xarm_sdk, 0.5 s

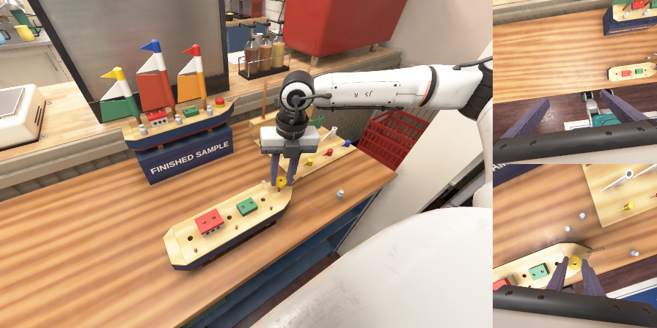R 407 -328 119, 0 0 -100, -50 -86 0, 33. L 433 270 517, 0 0 -100, 0 -100 0, 128. Base. Head -32 44. Camera 139 -44 547, 61 -38 -69, -53 -85 0
right.set_servo_cartesian([407.0, -328.1, 119.1, -179.9, 0.1, -30.2])
right.set_gripper_position(217)
left.set_servo_cartesian([433.3, 270.0, 516.5, 179.9, 0.0, 0.1])
left.set_gripper_position(850)
base.move(0.0, 0.0, 0.0)
head.move(-32.2, 44.0)

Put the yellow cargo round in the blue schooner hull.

right.set_servo_cartesian([407.1, -328.3, 93.0, -179.9, -0.1, -30.5])
right.set_gripper_position(151)
head.move(-32.1, 43.9)
